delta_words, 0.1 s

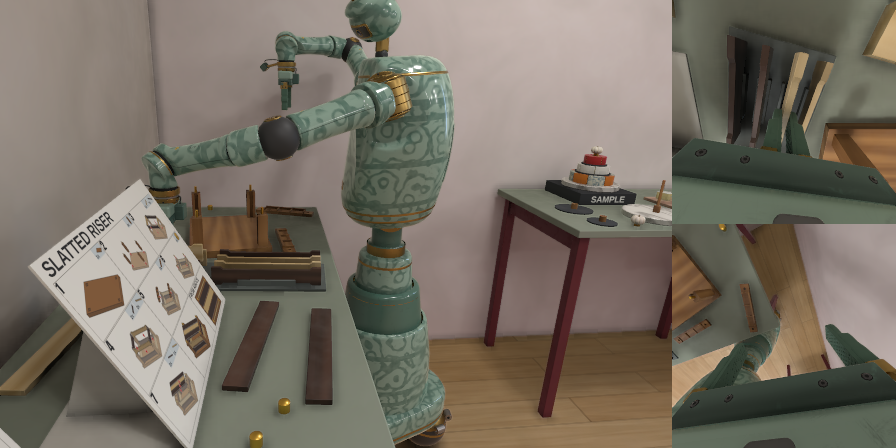R -179 114 1758, 0 100 1, 1 -1 100, 110. L -394 418 1055, 0 100 -1, -6 0 100, 7. Base. Camera 485, 1 31 95, 100 -4 0

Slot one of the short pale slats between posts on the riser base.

R right 0 L up 49 tipaway 0 close 7 B500500500
